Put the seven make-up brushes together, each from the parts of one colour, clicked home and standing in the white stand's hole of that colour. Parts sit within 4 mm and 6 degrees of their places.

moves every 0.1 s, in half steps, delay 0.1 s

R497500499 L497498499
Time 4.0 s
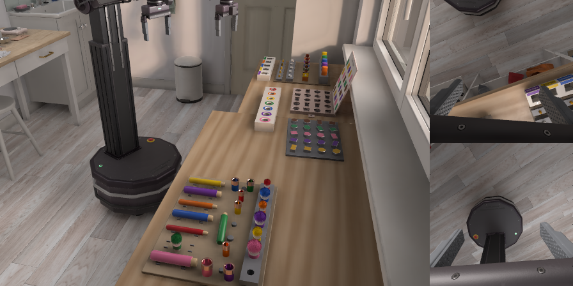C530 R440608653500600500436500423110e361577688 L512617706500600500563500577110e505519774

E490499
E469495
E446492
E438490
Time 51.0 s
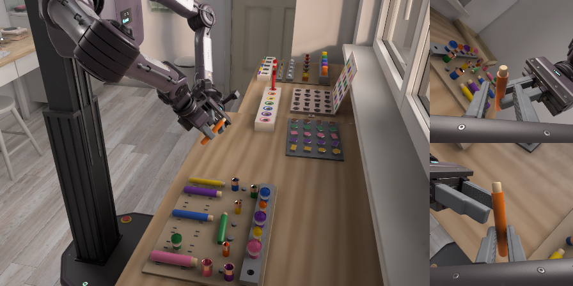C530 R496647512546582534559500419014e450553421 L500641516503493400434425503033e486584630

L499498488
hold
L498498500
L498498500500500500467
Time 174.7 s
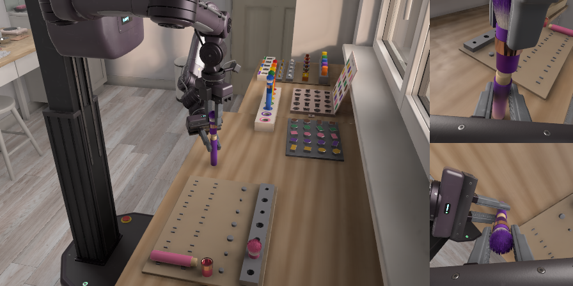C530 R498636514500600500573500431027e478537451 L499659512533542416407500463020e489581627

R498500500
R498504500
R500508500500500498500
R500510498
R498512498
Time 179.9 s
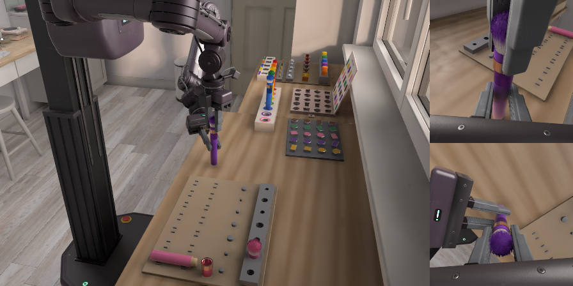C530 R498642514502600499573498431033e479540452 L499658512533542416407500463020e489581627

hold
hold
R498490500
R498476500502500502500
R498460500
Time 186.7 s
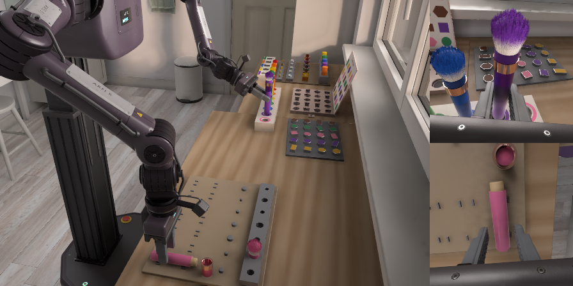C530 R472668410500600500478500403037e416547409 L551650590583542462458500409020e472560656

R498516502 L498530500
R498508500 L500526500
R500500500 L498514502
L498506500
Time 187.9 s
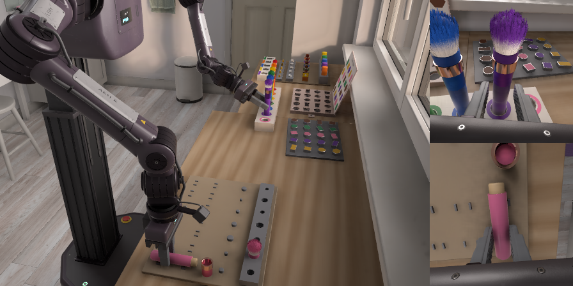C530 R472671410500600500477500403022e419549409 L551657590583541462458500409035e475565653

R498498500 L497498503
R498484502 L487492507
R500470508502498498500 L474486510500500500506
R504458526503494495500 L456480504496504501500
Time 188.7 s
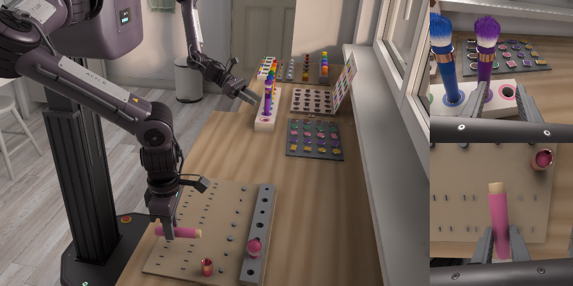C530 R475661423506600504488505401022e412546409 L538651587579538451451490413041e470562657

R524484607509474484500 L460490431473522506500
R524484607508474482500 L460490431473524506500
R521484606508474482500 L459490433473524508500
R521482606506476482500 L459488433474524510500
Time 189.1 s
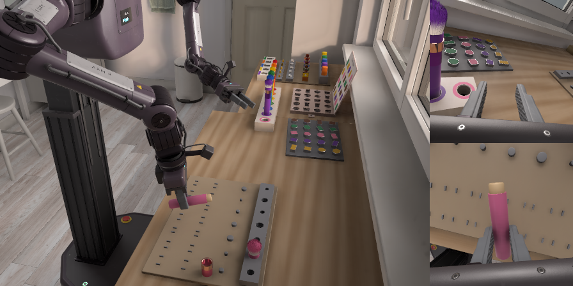C530 R481657447517598513509511401022e414547409 L530650571567530432439470427041e472564655

R524484607506476480500 L459488433475524510500
R523484605506476480500 L459490433475524510500
R523482605504476481500e549510508 L459490433476524511500
R523482605503476479500e556510512 L459488435478526511500
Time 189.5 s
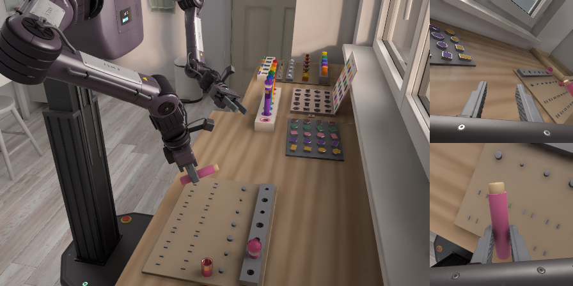C530 R486654470528594521529512405022e420549410 L521647556551520416430452446041e475568652

R523482605503476479500e556516514 L459488435478526511500
R521482606502476479500e562520519 L459488435478526513500e524524468
R521482604502478479500e565524525 L455488434479526515500e525524464
R520482600502480479500e564524529 L457488436480526513500
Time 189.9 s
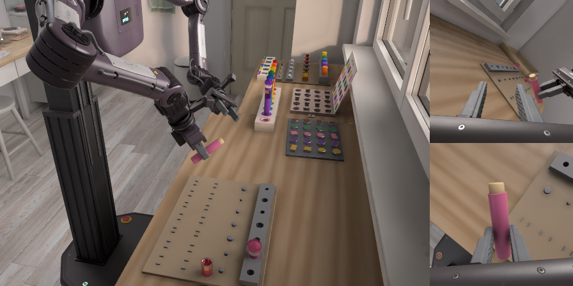C530 R492650494538588528548507412022e433552413 L512645542532508405427438470041e479573646

R518484592502480479500e558524532 L457488438482528512500
R513488569500486484500 L458488440483528514500
R507490541500492490500 L464490447484524512500
R502494520 L470492459490518508500
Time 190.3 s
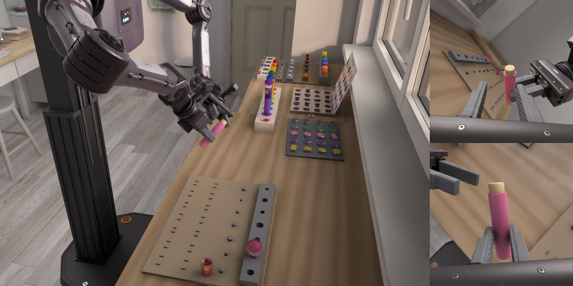C530 R496647512545583533559501419022e445557419 L503643528511497401431428495041e483579638

L480494474495512505500
R498500498 L491496488498506502500
hold
hold
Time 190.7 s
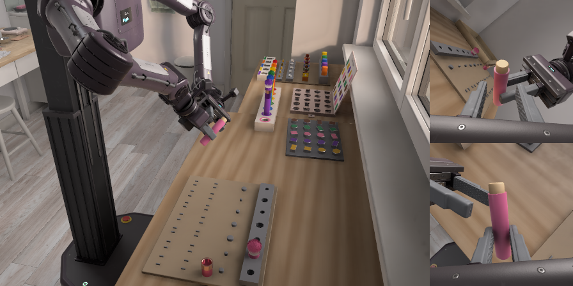C530 R496647513546582534559500420022e447558420 L500642523504493400433426503041e484582634

hold
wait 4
R498500498 L498500490498500500500
L498500480
L499498467
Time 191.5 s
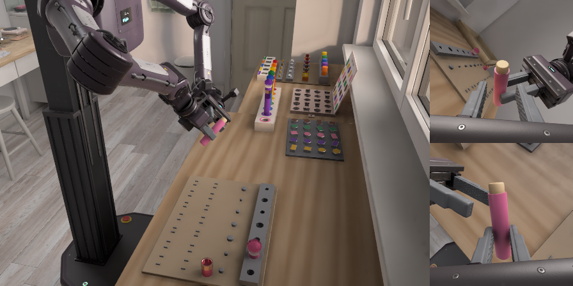C530 R496647513546582534559500420022e447558420 L500642522504493400433425503041e484582633

L500498461
L498496466
R498498500 L499496476
hold
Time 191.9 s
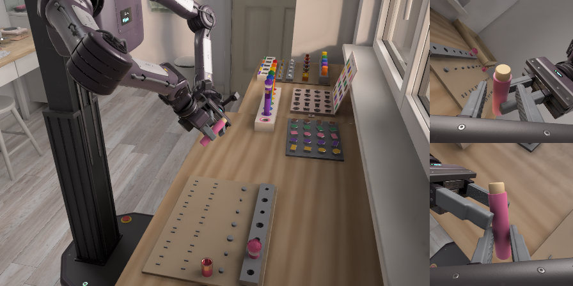C530 R496647513546582534559500420022e447558420 L500642515504493400433425503041e486584629

hold
L498500500500500500460
hold
hold
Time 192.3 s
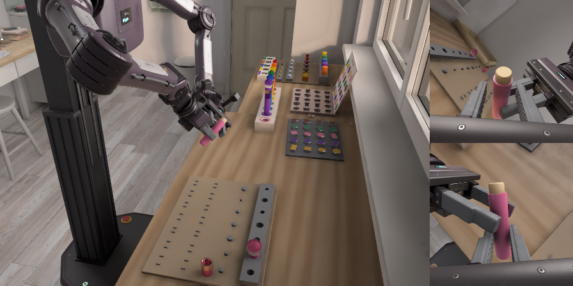C530 R496647513546582534559500420022e447558420 L500642513504492400433425503041e486585628

L498498500
hold
hold
hold
hold
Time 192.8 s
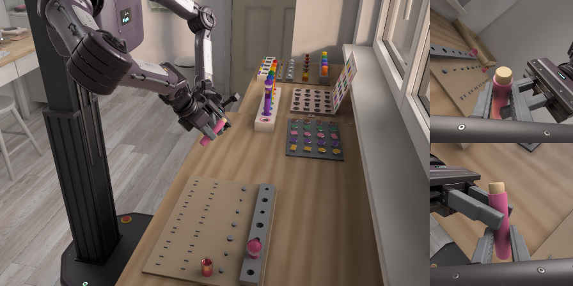C530 R496647513546582534559500420022e447558420 L500642513504493400433425503022e486585628

R498498500500500500516
hold
hold
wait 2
R498500500
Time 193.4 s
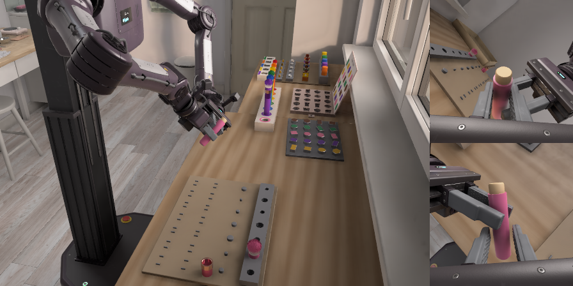C530 R496647513545582534559500420038e447558420 L500642513504493400434425503022e486585628

R498498498
R490488492
R484474481500500500504
R483466459498498500500
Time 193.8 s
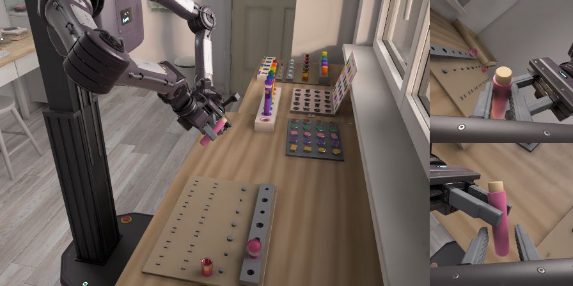C530 R495645511545582534559500420038e445557419 L500642513504493400434425503022e486585628

R486468438495498503500 L498498500502500500500
R502484418492498508500e456460479 L498502498505498495500
R520502403489496513500 L498506498508496490500
R530514397487494513500 L498510500511492485500
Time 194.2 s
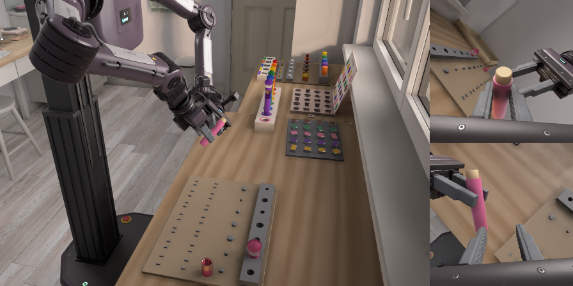C530 R494640496541586531561499421042e435550413 L500642513504495400431427501022e486584628

R532516397487494513500 L498514500516490478500
R532516397487496515500 L498514498519490475500
R532516397485496516500 L498514498521490475500
R532516397485496514500e522486505 L496516499523490474500
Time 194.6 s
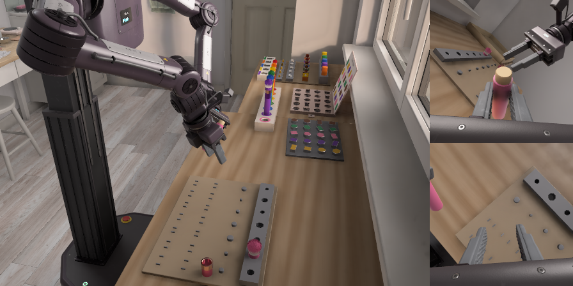C530 R502644473530592523564499423042e430546411 L500645513512506401421440487022e488582629

R533514398487496513500e528484508 L496516499523492474500
R532514397487494515500 L496514501523494474500e501494504
R532516397487494515500 L498514500523494474500e499496504
R530516397487494513500 L496516501523496476500
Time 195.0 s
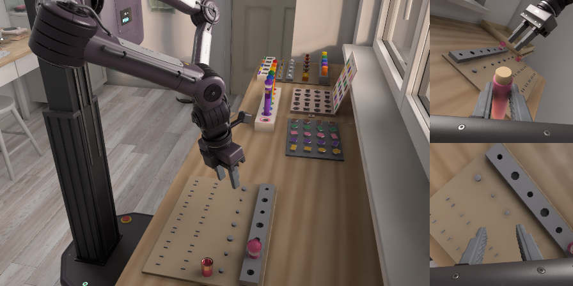C530 R509648449519597515568498426042e435543413 L499649512520521404412461473022e489579630

R532514397487496513500 L496514499523496476500
R532514397485496516500 L496514499525496476500
R531516399487494515500 L496514501525498476500
R527518410489496513500 L498516502522500479500
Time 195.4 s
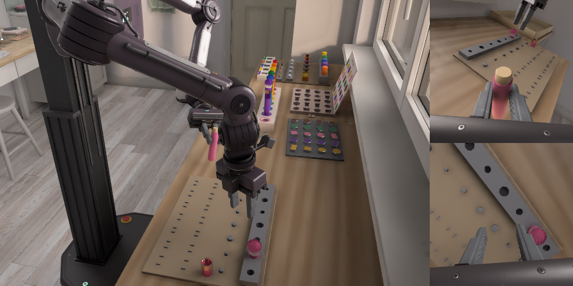C530 R517652426507600506571500429042e446544417 L499653512528534410408484465022e490579629

R522518425490496510500 L498516500521500483500e501506494
R513516450491498506500 L496518501514500489500e493512497
R507512476 L497516503507500494500e491514498
R500506492498500500500 L497514503
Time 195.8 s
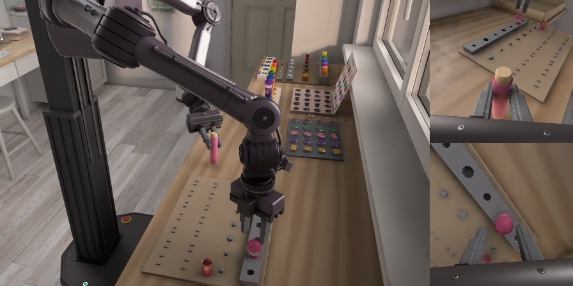C530 R521656412500600500573500431042e457547425 L499657512533542415407499464022e490580628

L498508502
hold
L498500500
hold
hold
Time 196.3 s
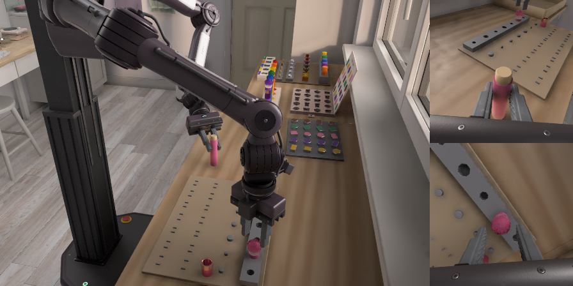C530 R522657411500600500573500431042e458548426 L499659512533542416407499464022e489581627

hold
hold
R497498505
R497496505
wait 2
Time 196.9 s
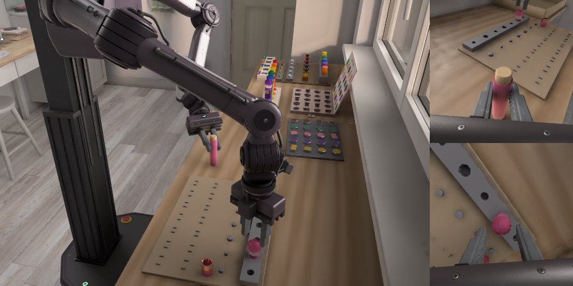C530 R522657411500600500573500431042e458548426 L499659512533542416407499464022e489581627

hold
R497506503
R497514503
R498524502
R498530502
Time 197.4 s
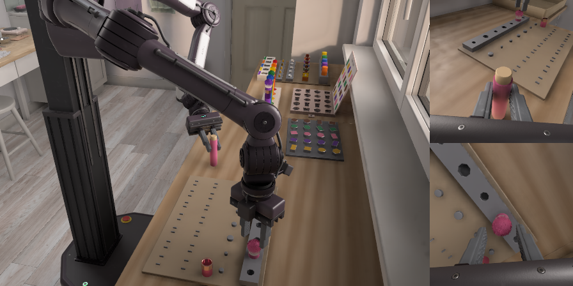C530 R521658411500600500573500431042e459549427 L499659512533542416407499464022e489581627

R497534503
R497534503
R498526502
R498518502
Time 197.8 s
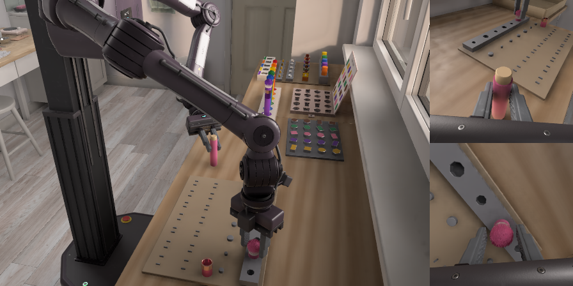C530 R521666411499600500573501431042e461555429 L499659512533542416407499464022e489581627

hold
hold
R498496502500500498460
R498498502500500500460
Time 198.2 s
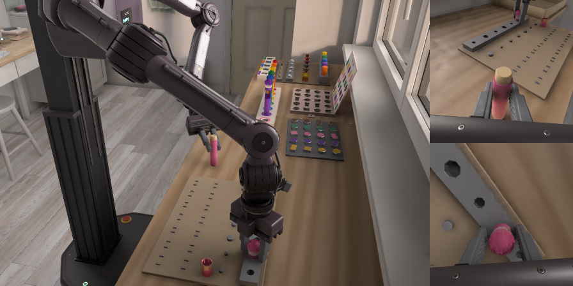C530 R521669411500600500573500431042e461557431 L499659512533542416407499464022e489581627

R496498501500500500460
R497498503
hold
R498496502498500500465
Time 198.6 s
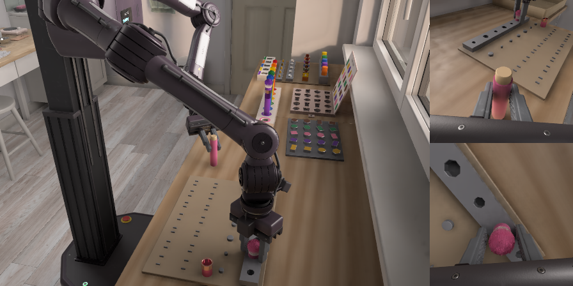C530 R521669411500600500573500431035e461557430 L499659512533542416407499464022e489581627

hold
R497498503500500500500
R496496501
R496484501
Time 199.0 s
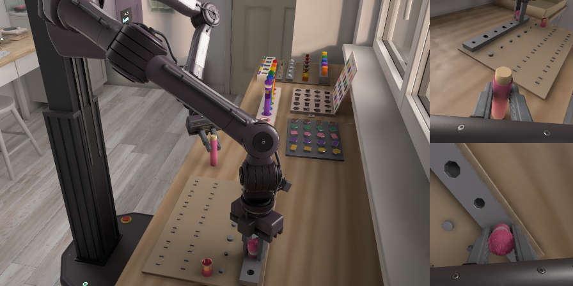C530 R522669411500600500573500431029e461557431 L499659512533542416407499464022e489581627

R496470501
R487454499e490466482
R476446495e477460472
R454456486e459462464
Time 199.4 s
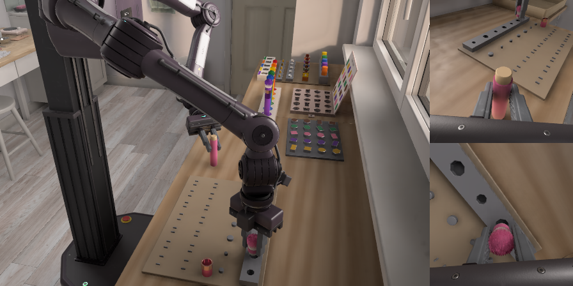C530 R521663411500600500573500431029e459552427 L499659512533542416407499464022e489581627

R434474478e448478458
R422486472e433494457
R420492471
R427500475
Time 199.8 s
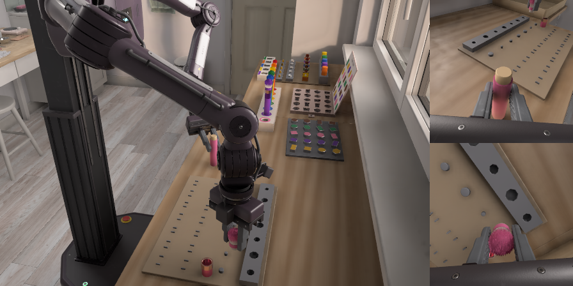C530 R508657406500600500573500431029e446546417 L499659512533542416407499464022e489581627

R443504482
R465508489
R483510496
R494506501
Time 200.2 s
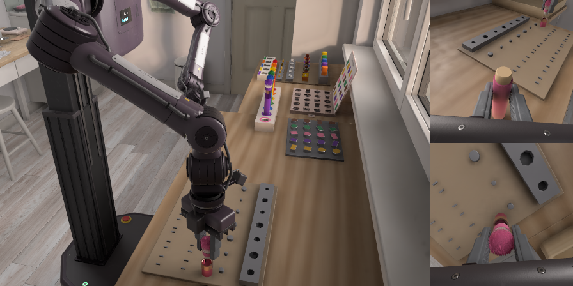C530 R495658401500600500573500431029e435545413 L499659512533542416407499464022e489581627

hold
hold
hold
R498500500
R498502500
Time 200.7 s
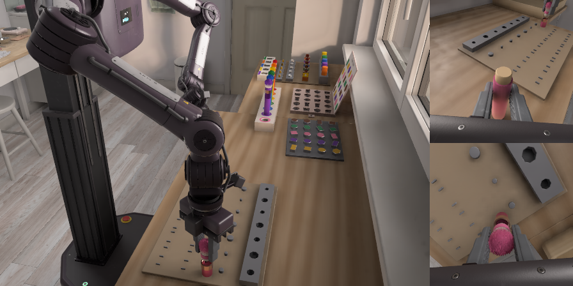C530 R495659401500600500573500431029e435546413 L499659512533542416407499464022e489581627

R498508502
R498512502
R498516502
R498518502
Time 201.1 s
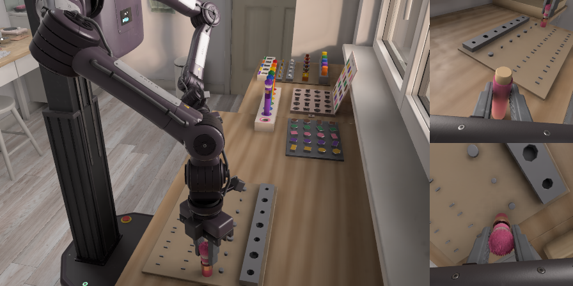C530 R495662401500600500573500431029e435547413 L499659512533542416407499464022e489581627

R497520503
R497522503
R495524503
R492530502
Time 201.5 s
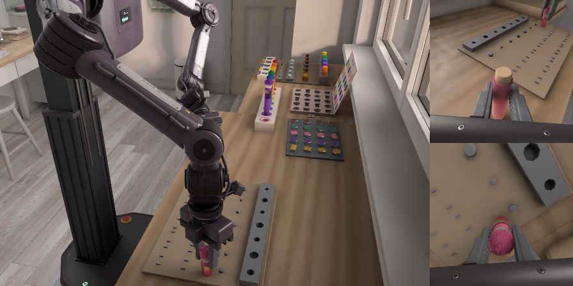C530 R495664401500600500572499431029e437549414 L498658512533542415407499464022e489581627

hold
R492528502
L502500498
hold
R492526502
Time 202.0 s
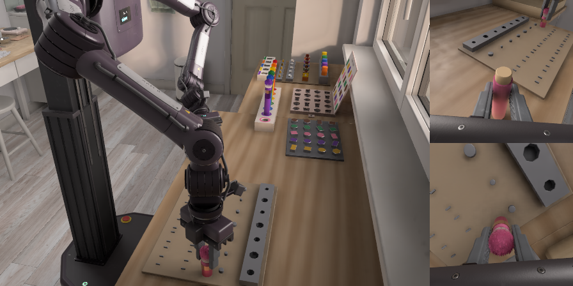C530 R495664401501600499572499431029e437549414 L499659512533542415407499464022e489581627

R494510501
R494492501
R496476501
R497460507
R497448523 L495496505500500498500
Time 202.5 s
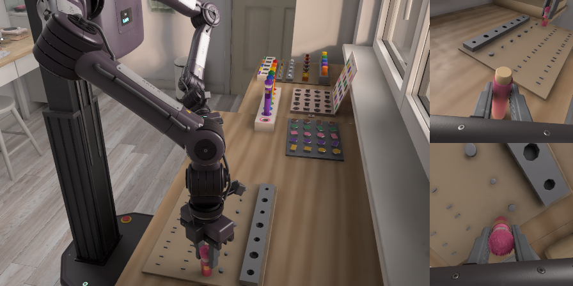C530 R495663401500600500573500431029e436548413 L499659511533543416407499464022e489581627

R497444542
R500454566e495476497
R501470588
R501478598
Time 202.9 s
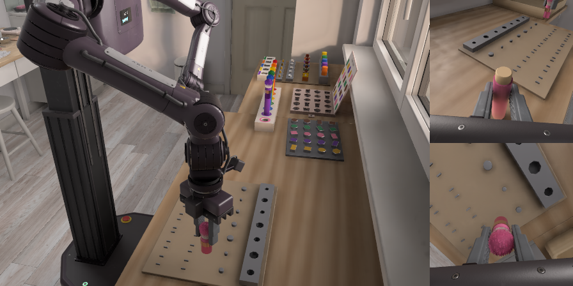C530 R495652410500600500573500431029e432543412 L499658512533542416407500464022e489581627

R502480602
R500480602
R500480602
R500480602e542496513
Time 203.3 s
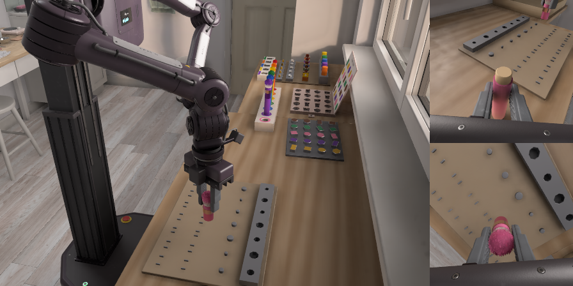C530 R496647431500600500573500431029e434542412 L499659512533542416407500464022e489581627

R502482602e549496518
R502482602e552498521
R502480602e555500525
R500480602e558500530
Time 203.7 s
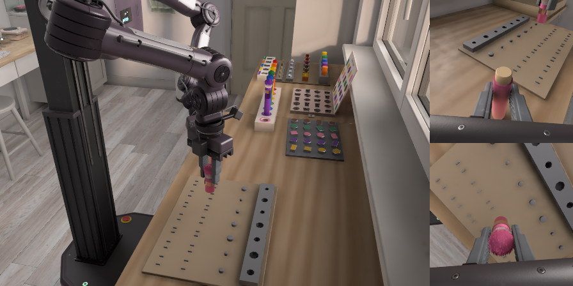C530 R496644454500600500573500431029e443541416 L499659512533542416407500464022e489581627

R500482600e561500536
R500480600e564500541
R502480602e566502547
R502482602e566502555
